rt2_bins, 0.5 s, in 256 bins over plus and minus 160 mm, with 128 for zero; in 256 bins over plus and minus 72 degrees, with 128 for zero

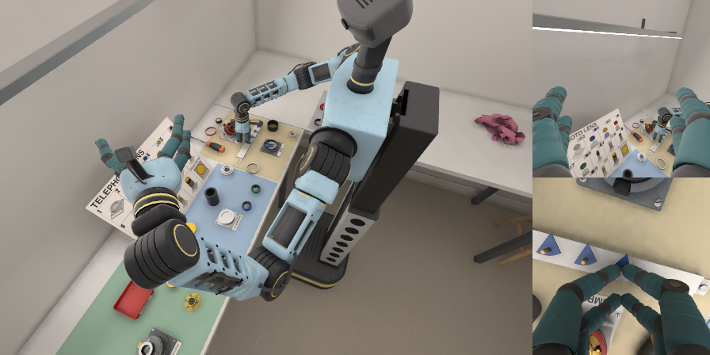R 475 -116 28, 0 0 -100, -27 96 0, 1, tips 18 -8 132, 19 9 132, -19 6 130, -19 -7 130. L 379 412 603, 69 -72 -7, -72 -69 6, 112, tips 19 66 131, 19 -66 131, -19 -66 131, -19 66 131. Base. Camera 70 616 937, 21 -52 -83, -93 -37 0

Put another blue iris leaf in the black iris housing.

0 99 130 147 128 128 171 255 128 128 128 128 128 128 128 128 128 128 128 128 128 128 128 128 128 128 0 128 128 128 128 128 128 128 128 128 128 128 128 128 128 128
